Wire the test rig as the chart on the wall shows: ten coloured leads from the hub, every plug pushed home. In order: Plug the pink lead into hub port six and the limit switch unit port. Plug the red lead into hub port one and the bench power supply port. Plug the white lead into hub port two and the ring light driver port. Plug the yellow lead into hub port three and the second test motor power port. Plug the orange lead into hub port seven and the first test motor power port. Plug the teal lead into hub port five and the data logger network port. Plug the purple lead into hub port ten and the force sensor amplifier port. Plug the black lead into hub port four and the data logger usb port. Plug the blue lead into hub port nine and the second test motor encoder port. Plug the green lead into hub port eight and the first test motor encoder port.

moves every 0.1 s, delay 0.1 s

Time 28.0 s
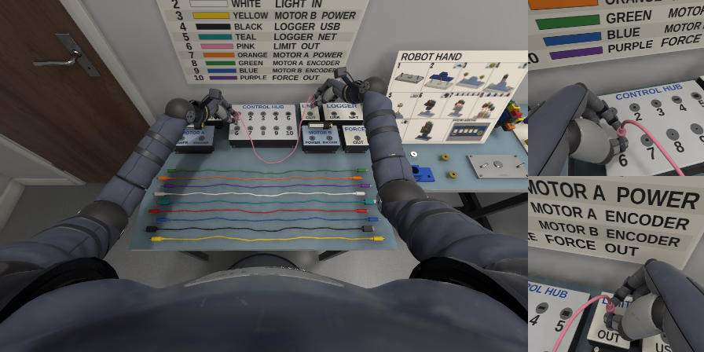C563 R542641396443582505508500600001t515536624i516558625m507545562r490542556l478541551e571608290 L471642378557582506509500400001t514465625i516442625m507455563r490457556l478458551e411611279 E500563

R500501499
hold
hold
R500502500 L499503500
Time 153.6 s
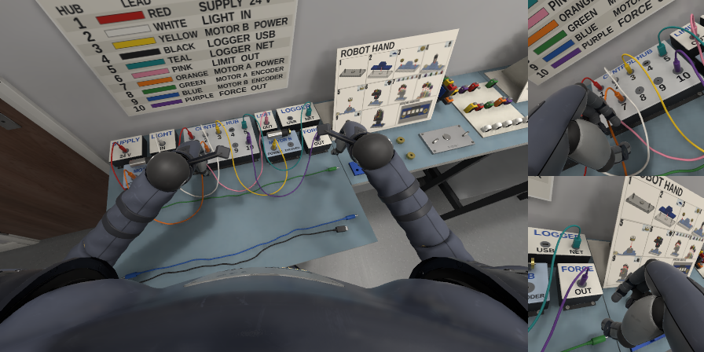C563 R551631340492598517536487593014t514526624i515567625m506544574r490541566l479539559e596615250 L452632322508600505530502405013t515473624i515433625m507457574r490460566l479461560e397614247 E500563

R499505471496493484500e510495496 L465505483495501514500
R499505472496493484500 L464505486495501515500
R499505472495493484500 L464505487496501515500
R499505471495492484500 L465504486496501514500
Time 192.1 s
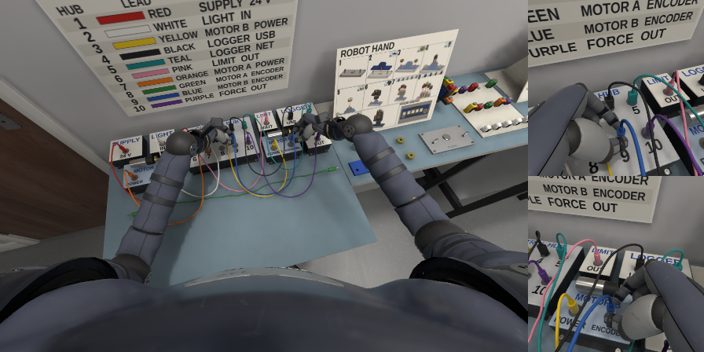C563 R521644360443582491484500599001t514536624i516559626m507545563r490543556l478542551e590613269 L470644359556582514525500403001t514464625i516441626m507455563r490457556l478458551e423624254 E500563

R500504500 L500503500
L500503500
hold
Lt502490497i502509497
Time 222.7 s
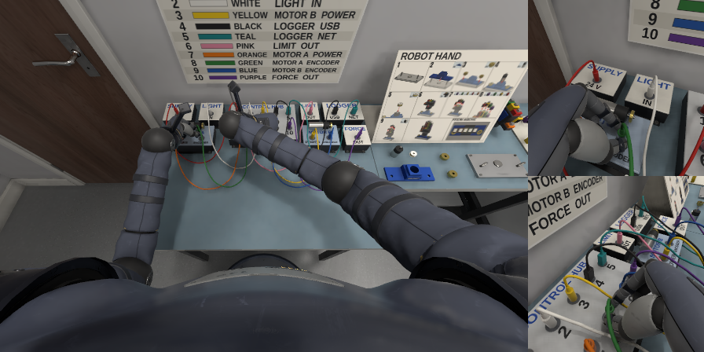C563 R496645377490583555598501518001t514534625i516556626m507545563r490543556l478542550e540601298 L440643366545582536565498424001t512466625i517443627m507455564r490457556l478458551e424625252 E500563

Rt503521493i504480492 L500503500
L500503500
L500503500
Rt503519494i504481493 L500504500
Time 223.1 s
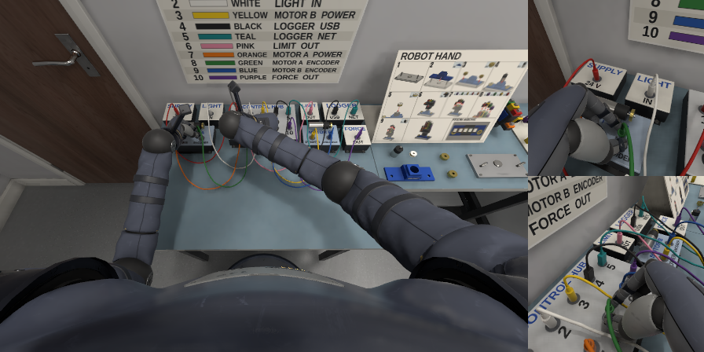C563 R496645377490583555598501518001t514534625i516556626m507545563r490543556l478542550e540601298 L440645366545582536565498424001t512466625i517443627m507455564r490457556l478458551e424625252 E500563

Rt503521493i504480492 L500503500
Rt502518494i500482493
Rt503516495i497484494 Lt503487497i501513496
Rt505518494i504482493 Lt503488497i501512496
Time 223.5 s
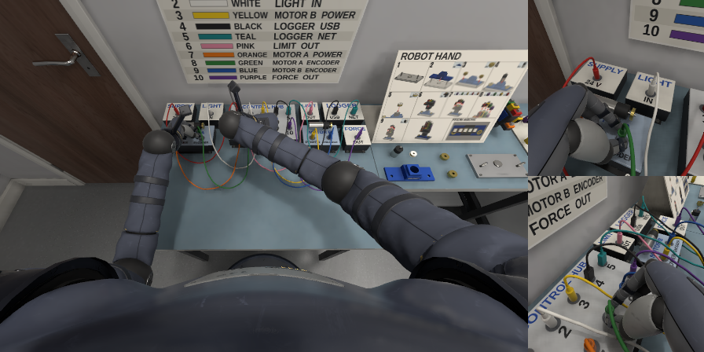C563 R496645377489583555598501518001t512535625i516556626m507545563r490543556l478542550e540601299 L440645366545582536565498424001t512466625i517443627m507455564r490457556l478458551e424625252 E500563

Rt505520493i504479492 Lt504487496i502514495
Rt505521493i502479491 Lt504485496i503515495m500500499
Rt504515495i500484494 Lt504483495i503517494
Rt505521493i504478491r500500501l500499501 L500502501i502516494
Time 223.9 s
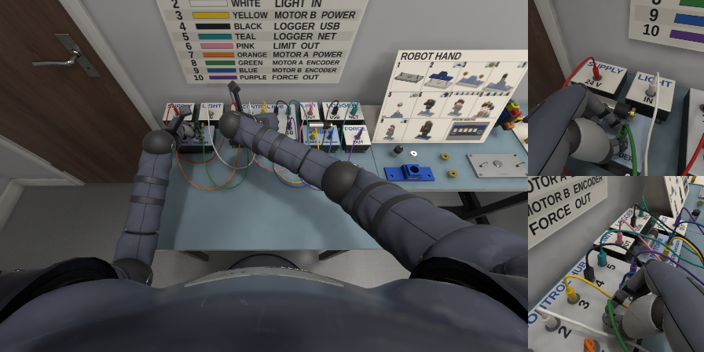C563 R496645377490583555598501518000t512535625i516555626m507545563r490543556l478542550e540601299 L440645366545582536565498424001t513466625i518444627m507455563r490457556l478458551e424625252 E500563

R500503501t506530487i506470485 L500504501t504481494i502518493
R500506501t506532486i506468484e501497503 L499506502t504478492i502521491
R500508501t507533485i506468483e501496504 L499508502t504475490i502524489
R501508502t507533485i506467482r500500499e501497504 L499508502t505472489i502527487
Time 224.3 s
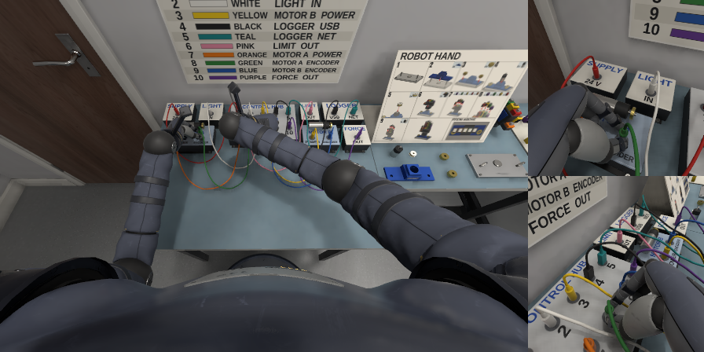C563 R496646378490582556598500518000t511536624i517555626m507545563r490543557l478541551e540600300 L439646367545582536565498424000t513465625i520445627m507455563r490457556l478458551e424625253 E500563

R501510501e500498503 L500510501t505469487i502530485
R500512501e500498502 L500512501t506467485i504532483
R500513501e499498502 L500512501t506465484i506534482
R500513501e499499501 L500512501
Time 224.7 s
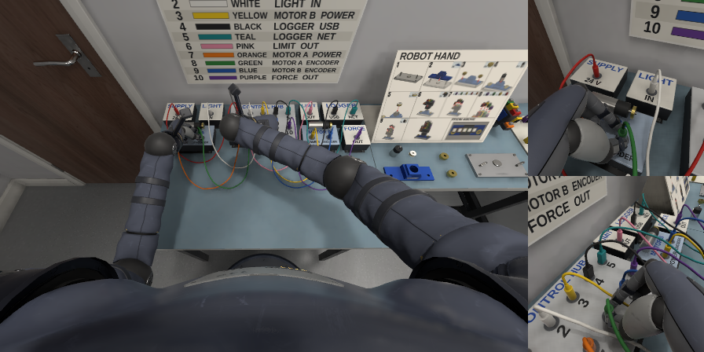C563 R496648378489582556598501518000t512536624i517555626m507545563r490543556l478541551e541599302 L439648367545582537565499424000t513465625i517445626m507455563r490457556l478458551e424625253 E500563

hold
hold
R500509502
R500505502 L501505501
R500501502e502496504 L501501501
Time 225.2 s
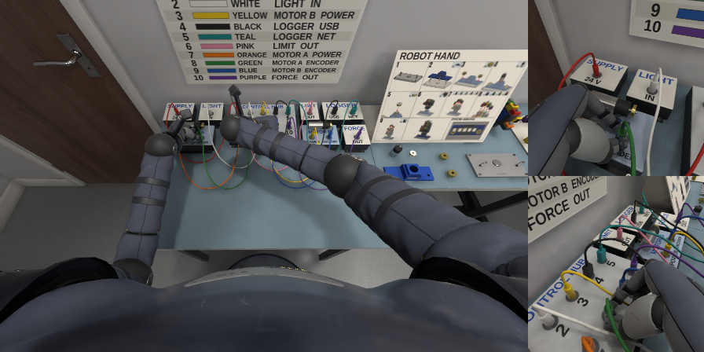C563 R496648378489582556598501518000t512536624i517555626m507545563r490543556l478541551e541598302 L439648367544582536565499424000t512464625i516444627m507455563r490457556l478458551e424625252 E500563

R500499502e503493506 L500499502
R500497501e502494505 L500497501
Re501496503
Rt507526490i505474488l500501499 Lt507469486i506531484
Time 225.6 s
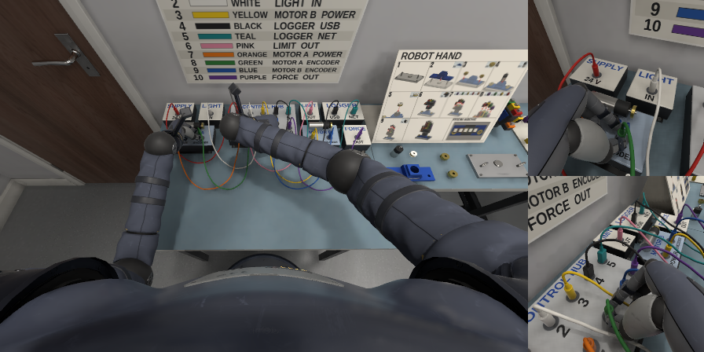C563 R497647377489583555598501518000t511536624i517555626m507545563r490543556l478541551e542596303 L439647366544582535565498424000t511465625i516445626m507455563r490457556l478458551e424625251 E500563

Rt507527489i505472487 Lt506471489i505528487l500500499
R500498500t508530487i506469484 Lt507470487i506530485
Rt508531486 Lt507469487i506531485
Rt507523491i505477489m500500502r500499502l501499502 Lt506477491i504522490m500500502r500501502l500501501
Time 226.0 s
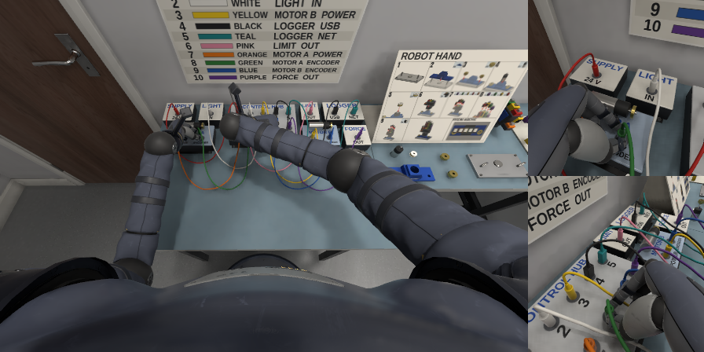C563 R497647377489583555598501518000t510536624i516555626m507545563r490543556l478542550e542596303 L439647366544582535565498424000t511465625i516444626m507455563r490457556l478458550e424625252 E500563

Rt505507497i500497497m500499504r500498507l502497504 L500498500t504493497i501504497m500500504r500501504l501502505
Rt505495500i499511500m500497508r500498506l501498506 Lt504505499i499490500m500503508r500502508l501502507
Rt505493500i499509499m500499508r500499507l501498507 Lt504506500i499491499m499501509r500501505l501501505
Rt504492500i499509499r500499505 Lt504506500i499491499r499501504
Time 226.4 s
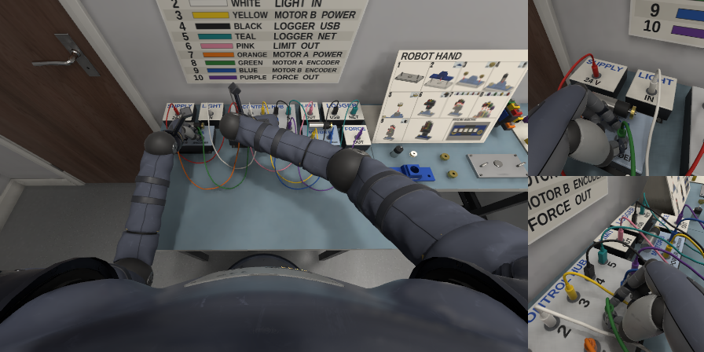C563 R496647377489583555598501518005t514532624i515562626m507543570r490541562l479539557e542596303 L439647367545582536565498424006t514469624i515438626m507457571r490459563l479460557e424625252 E500563

Rt502495500i500503499m500501503r500499503 Li500497499r499500503l500500502
Rt500499500i500501500m500500502r500500502 Lt500501500m500500501
R500499499 L500500499m500500501r500500502l500500502
R501490495e507497504 L498494498t499499500r501500502
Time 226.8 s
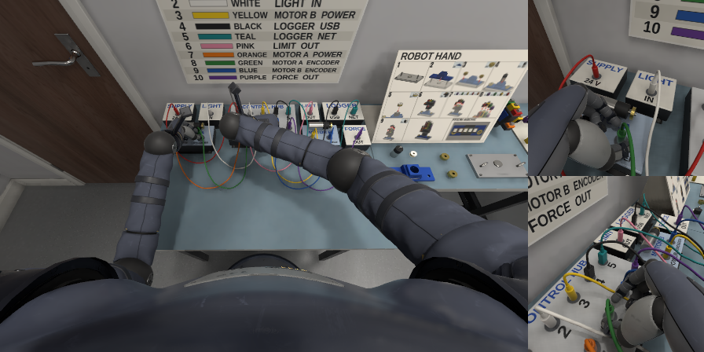C563 R497647377489583555598501518011t516528624i515565625m507543574r490540566l479539559e542596303 L439647367545582536565498424011t516472624i516435625m506456574r490459565l478460559e424625252 E500563

R502480491i500499500e512495506 L496487496
R502472488500499500500e515495506 L494482495
R503469487500497499500 L494480494r500500499
R505472486500491499500 L496481494
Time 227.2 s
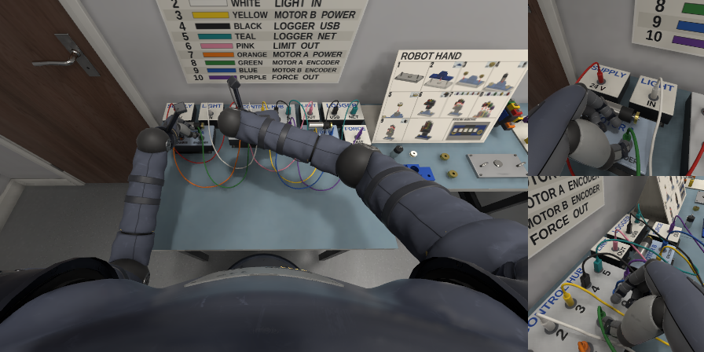C563 R497636372489583555598500520010t515529624i515565625m507543574r490540566l479539559e549594305 L437640365545582536565498424010t515471624i516435625m506456574r491460567l479460559e422624252 E500563

R508477486499486500500 L497482494500501500500
R515483485499483499500 L498483494500504501500
R520488483499482499500 L499483493500508501500
R523492482499483499500e549494494 L501484491500510501500
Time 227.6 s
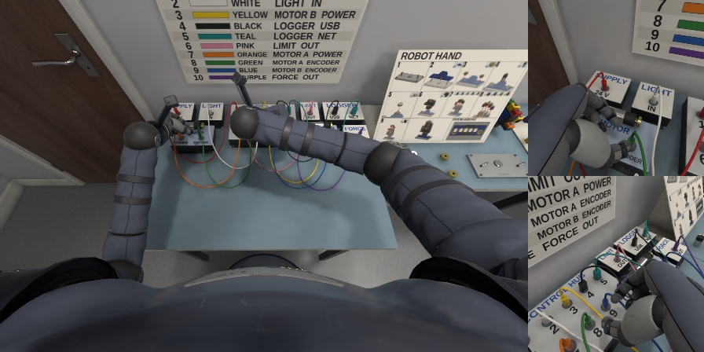C563 R504627364476584549589499545010t515529624i515565625m507543574r490540566l479539559e566593305 L436631361546583532559499419010t515471624i516435625m506456574r490460566l479460559e418623252 E500563

R523494482500483499500e549491492 L502487488499510501500
R524495483500483499500 L504490486499510501500
R524497483499483500500 L505491484500510501500
R524497483499482500500 L505492484500510501500
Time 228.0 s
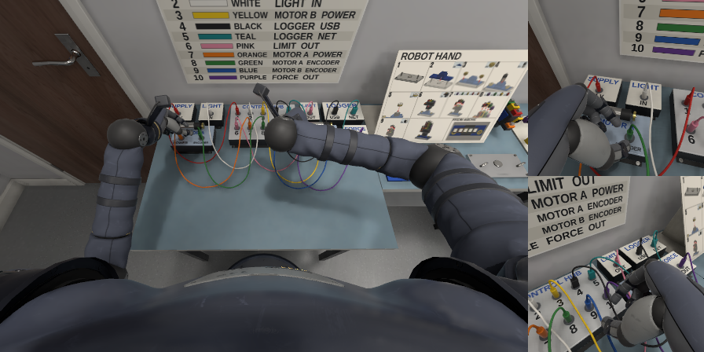C563 R513626358466584542577499564010t515529624i515565625m507543574r490540566l479539559e587590300 L438628356549584526548499412010t515471624i516435625m506456574r490460566l479460559e411621249 E500563

R524496483499482499500 L505493484500510501500
R524496483499483499500 L505494484500510501500
R524497483499483499500e543479477 L504495484500509501500
R524497483499483499500e541476475 L505495484500509501500
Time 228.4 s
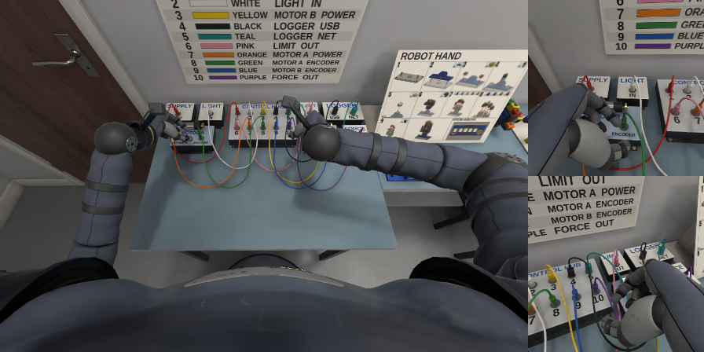C563 R523624350458585531558498582010t515529624i515565625m507543574r490540566l479539559e606583291 L440625349550584519535500406010t515471624i516435625m506456574r490460566l479460559e405619246 E500563

R524496483499483500500e539475472 L506496483499510501500
R524496483499482500500e536474470 L506496483499510501500
R524496484500482499500e533473468 L505496484500510501500
R524496484500483499500 L505495484500510501500
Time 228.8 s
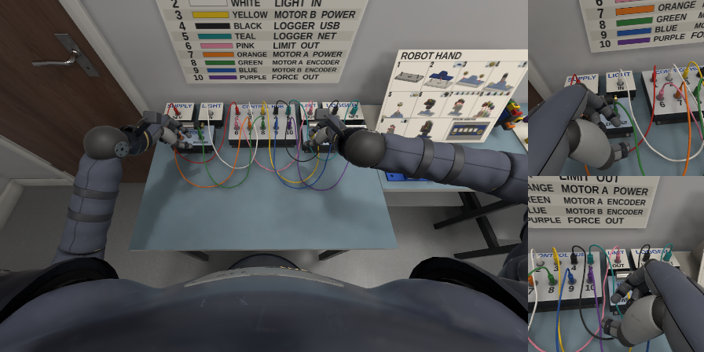C563 R533622342452586519534499594010t515529624i515565625m507543574r490540566l479539559e621571278 L442623341551586511521500402010t515471624i516435625m506456574r490460566l479460559e400617242 E500563

R523496483499483500500 L506495484500510501500
R522497484498483500500 L506496484500509501500
R521497485499484499500 L505496485500509501500
R519497487500486499500 L504496487499508501500
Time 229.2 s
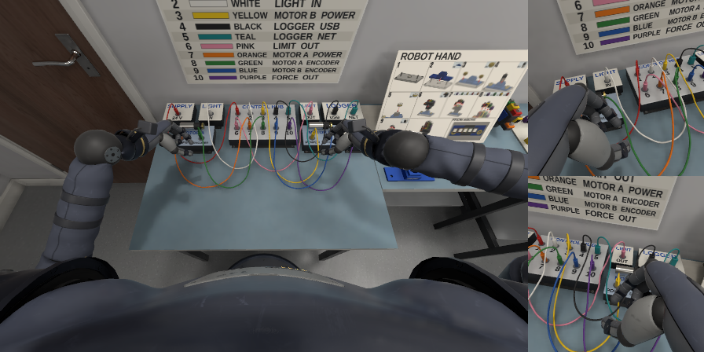C563 R543621334450587504508500600010t515529624i515565625m507543574r490540566l479539559e630561266 L445621333550587503505500400010t515471624i516435625m506456574r490460566l479460559e396614240 E500563

R515497489500488500500 L503497489499507500500
R509498494 L502498494500504500500
R503500499499498500500
hold
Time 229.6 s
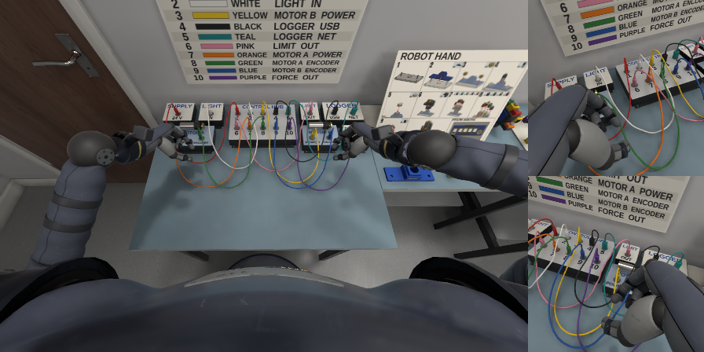C563 R546621332450587500499500600010t515529624i515565625m507543574r490540566l479539559e632556260 L446621331550587500500500400010t515471624i516435625m506456574r490460566l479460559e394613239 E500563

R500500500
L500500500
hold
R500500500
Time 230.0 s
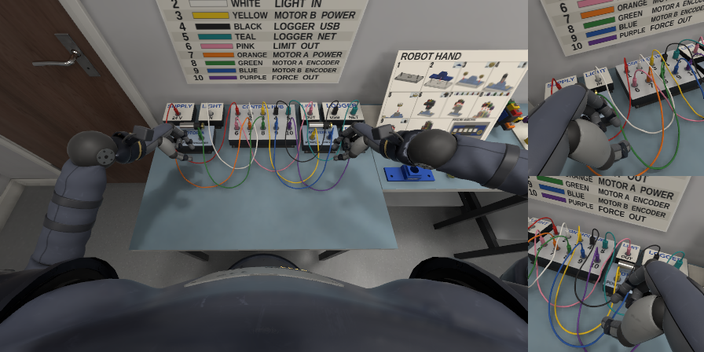C563 R546621332450587499499500600010t515529624i515565625m507543574r490540566l479539559e632556260 L446621331550587500500500400010t515471624i516435625m506456574r490460566l479460559e394613239 E500563

hold
hold
hold
hold
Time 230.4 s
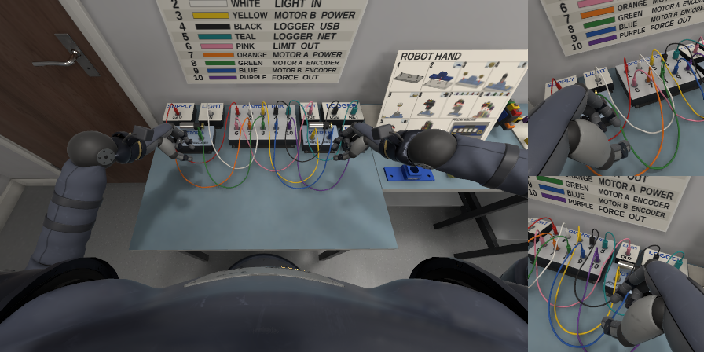C563 R546621332450587499499500600010t515529624i515565625m507543574r490540566l479539559e632556260 L446621331550587500500500400010t515471624i516435625m506456574r490460566l479460559e394613239 E500563

hold
hold
hold
hold
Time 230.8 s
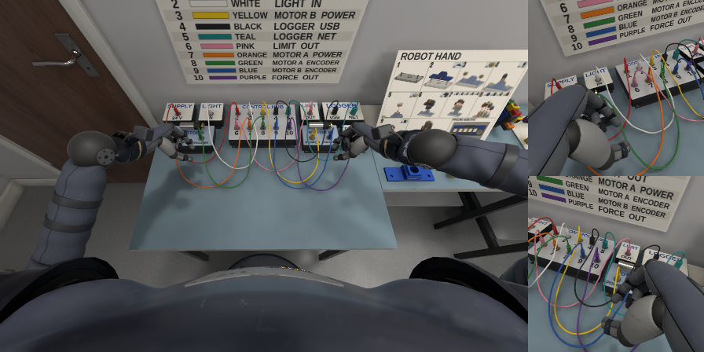C563 R546621332450587499499500600010t515529624i515565625m507543574r490540566l479539559e632556260 L446621331550587500500500400010t515471624i516435625m506456574r490460566l479460559e394613239 E500563

hold
hold
hold
hold
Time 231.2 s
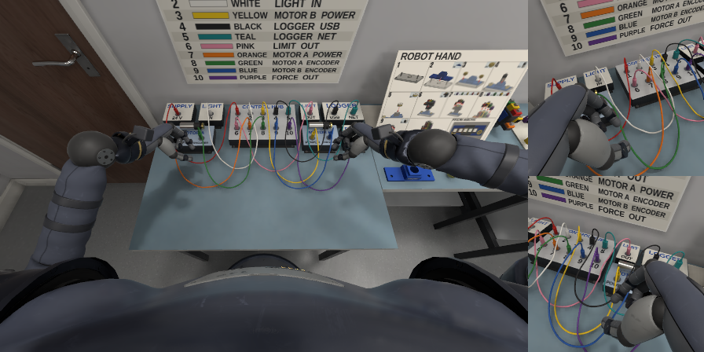C563 R546621332450587499499500600010t515529624i515565625m507543574r490540566l479539559e632556260 L446621331550587500500500400010t515471624i516435625m506456574r490460566l479460559e394613239 E500563

done
